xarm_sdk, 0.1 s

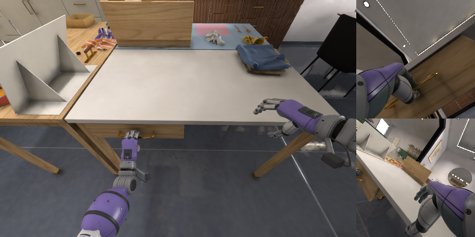R 458 -284 901, 38 18 -91, 82 38 42, 67, tips 15 6 124, 21 87 125, 3 88 125, -12 88 122. L 546 190 701, 93 -1 -36, -36 0 -93, 0, tips 14 -43 122, 19 -50 124, 5 -47 123, -13 -47 122. Base. Head 0 50. Camera 180 0 1253, 64 0 -77, 0 -100 0
right.set_servo_cartesian([458.5, -284.0, 900.6, 154.9, -0.2, 115.3])
right.set_gripper_position(592)
right.move_thumb(14.9, 5.8, 124.3)
right.move_index(21.1, 87.4, 125.5)
right.move_middle(3.5, 87.8, 125.4)
right.move_ring(-12.5, 88.1, 121.9)
left.set_servo_cartesian([545.7, 190.2, 700.7, -111.0, -0.3, -90.3])
left.set_gripper_position(0)
left.move_thumb(14.0, -42.7, 122.5)
left.move_index(18.9, -49.9, 123.7)
left.move_middle(4.9, -46.7, 122.8)
left.move_ring(-12.6, -47.1, 122.0)
base.move(0.0, 0.0, 0.0)
head.move(-0.1, 50.0)

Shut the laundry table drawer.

right.set_servo_cartesian([457.9, -284.0, 900.8, 154.9, -0.2, 115.3])
right.set_gripper_position(593)
right.move_thumb(15.0, 5.5, 124.3)
right.move_index(21.1, 87.6, 125.5)
right.move_middle(3.5, 88.0, 125.4)
right.move_ring(-12.4, 88.3, 121.9)
left.set_servo_cartesian([541.2, 190.8, 702.6, -111.2, -0.2, -90.2])
left.move_thumb(17.5, -57.8, 116.0)
left.move_index(20.1, -43.3, 120.2)
left.move_middle(4.8, -48.2, 122.3)
left.move_ring(-12.6, -51.6, 122.0)
base.move(0.1, 0.0, 0.0)
head.move(0.0, 49.8)
